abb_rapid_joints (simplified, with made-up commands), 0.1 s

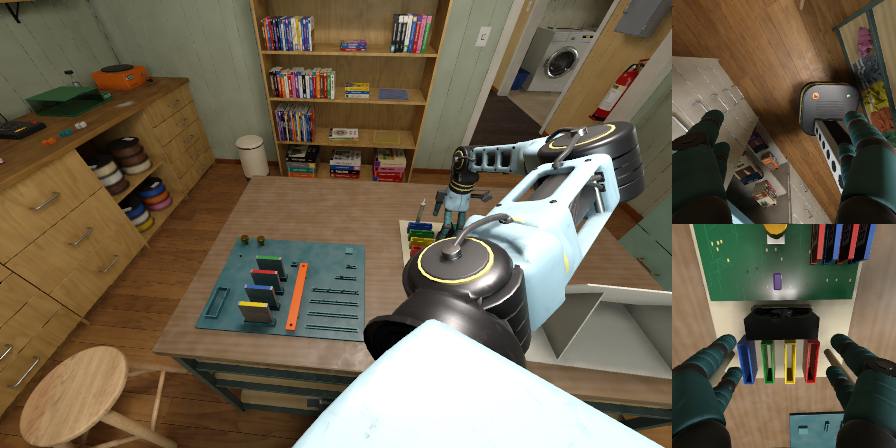R joints 61 113 -101 72 -65 61 11, 147 -719 116, -1 1 -100, -49 87 2, 90, tips 19 -53 131, 19 53 131, -19 53 131, -19 -53 131. L joints 98 104 -96 139 -90 93 -55, 299 356 230, 0 0 -100, 0 -100 0, 112, tips 19 66 131, 19 -66 131, -19 -66 131, -19 66 131. Torso joints 756. Base. Head -55 44. Camera 98 -69 660, 41 -59 -70, -82 -57 0
T_ROB_R: MoveAbsJ [61.3,113.5,-100.6,71.7,-64.6,60.5,11.1], v10, fine, tool0;
T_ROB_R: g_MoveTo 90.1;
T_ROB_R: Set_thumb [19.1,-53.4,130.9];
T_ROB_R: Set_index [18.6,52.9,131.3];
T_ROB_R: Set_middle [-18.6,52.8,131.0];
T_ROB_R: Set_ring [-18.6,-52.8,130.9];
T_ROB_L: MoveAbsJ [98.4,103.7,-96.3,138.8,-90.0,92.7,-54.8], v10, fine, tool0;
T_ROB_L: g_MoveTo 111.7;
T_ROB_L: Set_thumb [18.6,66.1,131.0];
T_ROB_L: Set_index [18.6,-66.1,131.0];
T_ROB_L: Set_middle [-18.6,-66.1,131.0];
T_ROB_L: Set_ring [-18.6,66.1,131.0];
Set_torso [756.1];
Set_base [0.0,0.0,0.0];
Set_head [-54.9,44.0];

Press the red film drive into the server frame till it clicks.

T_ROB_R: MoveAbsJ [56.7,119.0,-89.7,87.6,-70.8,63.1,24.8], v800, fine, tool0;
T_ROB_R: g_MoveTo 72.8;
T_ROB_R: Set_thumb [19.1,-42.9,130.9];
T_ROB_R: Set_index [18.6,43.4,131.3];
T_ROB_R: Set_middle [-18.6,42.3,131.0];
T_ROB_R: Set_ring [-18.6,-42.3,130.9];
T_ROB_L: MoveAbsJ [98.4,103.7,-96.3,138.7,-90.0,92.6,-54.9], v10, fine, tool0;
Set_base [-0.1,-0.1,0.0];
